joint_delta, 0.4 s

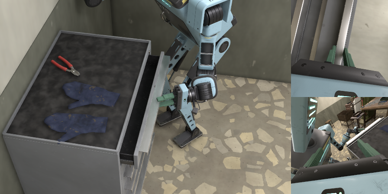R joints 101 13 -8 98 -61 103 -5, 410 -93 394, -36 89 -29, 93 32 -18, 110. L joints 31 5 48 120 76 -67 -142, 487 442 64, 96 -27 1, -1 1 100, 24. Torso joints 365. Camera 1243 1471 1382, -39 -59 -71, -83 56 -1

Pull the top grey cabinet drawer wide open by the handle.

R499500500502500500501500 L457546601478602448484476
